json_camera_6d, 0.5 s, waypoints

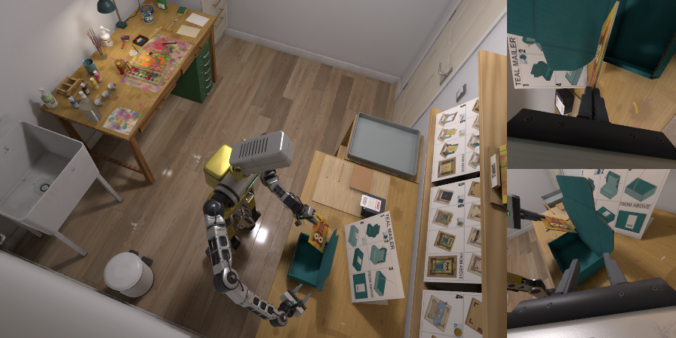R 238 573 1432, 64 -27 72, 67 66 -34, 44. L 330 286 1637, 69 57 45, -64 18 75, 2. Base. Camera 2499, 6 -50 -86
{"right": {"position": [0.238, 0.573, 1.432], "rotation": [0.386, -0.697, -0.604, 0.665, 0.664, -0.341], "gripper": 0.044}, "left": {"position": [0.330, 0.286, 1.637], "rotation": [-0.345, 0.803, -0.486, -0.635, 0.182, 0.751], "gripper": 0.002}, "base": [0.000, 0.000, 0.000]}

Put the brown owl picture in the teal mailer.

{"right": {"position": [0.237, 0.573, 1.432], "rotation": [0.386, -0.697, -0.604, 0.665, 0.664, -0.341], "gripper": 0.044}, "left": {"position": [0.287, 0.397, 1.576], "rotation": [-0.345, 0.804, -0.484, -0.685, 0.137, 0.716], "gripper": 0.000}, "base": [0.000, 0.000, 0.000]}
